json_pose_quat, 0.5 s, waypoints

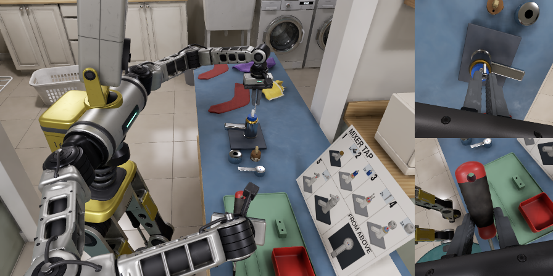R 448 -211 273, 0 71 -71, 100 0 1, 29. L 455 445 215, 1 -1 -100, -97 -24 0, 8. Base. Camera 456 -671 882, -14 77 -62, 98 18 0
{"right": {"position": [0.448, -0.211, 0.273], "rotation": [0.268, -0.652, -0.655, -0.273], "gripper": 0.029}, "left": {"position": [0.455, 0.445, 0.215], "rotation": [0.002, 0.786, -0.618, 0.005], "gripper": 0.008}, "base": [0.000, 0.000, 0.000]}

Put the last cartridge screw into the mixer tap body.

{"right": {"gripper": 0.019}, "left": {"position": [0.443, 0.498, 0.189], "rotation": [-0.002, 0.780, -0.626, 0.003], "gripper": 0.000}}
